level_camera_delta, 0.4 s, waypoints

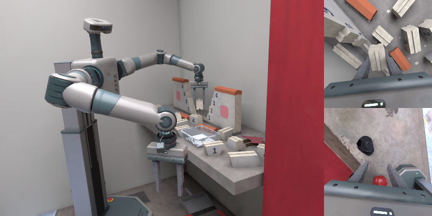R -6 492 769, 0 100 0, -93 0 36, 67. L 255 451 1840, 0 100 -1, -99 0 12, 49. Base. Camera 592, -2 25 97, 100 6 0

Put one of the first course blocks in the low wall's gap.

R500500500500500500500 L513499555501439500490 B500500500
